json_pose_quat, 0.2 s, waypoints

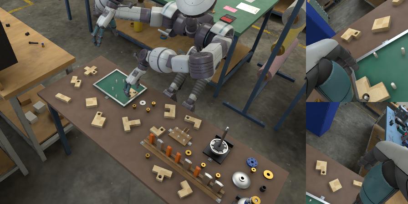R 649 -244 431, 0 0 -100, 100 0 0, 119, tips 21 -14 152, 30 130 154, 6 130 155. L 589 -105 71, 0 -1 -100, -100 -3 0, 73, tips 21 -11 153, 30 -105 155, 6 -104 154. Base. Camera 1453 704 1243, -55 -40 -73, -64 77 6
{"right": {"position": [0.649, -0.244, 0.431], "rotation": [0.001, 0.707, 0.707, -0.001], "gripper": 0.119, "thumb": [0.021, -0.014, 0.152], "index": [0.030, 0.130, 0.154], "middle": [0.006, 0.130, 0.155]}, "left": {"position": [0.589, -0.105, 0.071], "rotation": [0.005, 0.719, -0.695, 0.003], "gripper": 0.073, "thumb": [0.021, -0.011, 0.153], "index": [0.030, -0.105, 0.155], "middle": [0.006, -0.104, 0.154]}, "base": [0.000, 0.000, 0.000]}

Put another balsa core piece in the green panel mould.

{"left": {"position": [0.614, -0.079, 0.085], "rotation": [0.005, 0.766, -0.643, 0.003], "gripper": 0.065, "thumb": [0.021, -0.015, 0.153], "index": [0.030, -0.102, 0.155], "middle": [0.006, -0.099, 0.154]}}
